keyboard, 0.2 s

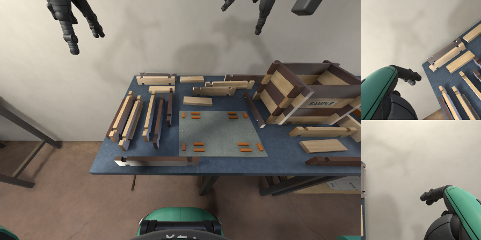R 176 74 445, 1 76 65, -77 -41 49, 96, tips 15 -12 123, 23 106 124, 6 106 125, -10 40 66, -21 39 60. L -228 100 345, 0 100 0, 0 0 -100, 96, tips 15 12 123, 23 -106 124, 6 -106 125, -10 -41 66, -21 -39 60. Base. Head 0 41. Camera 421, 0 76 65, 100 0 0

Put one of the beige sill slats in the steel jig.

R> d19 f20 s16 k11 e1
